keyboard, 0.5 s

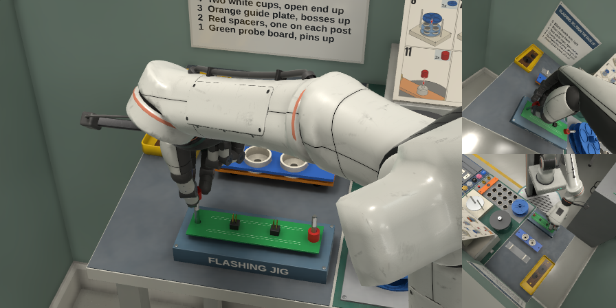R -77 779 871, 0 100 0, 22 0 98, 7, tips 22 50 177, 34 78 178, 9 79 178, -15 61 79, -31 60 72. Base. Camera 892, -2 63 77, 100 3 0

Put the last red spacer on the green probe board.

> a1 f10 w1 x7
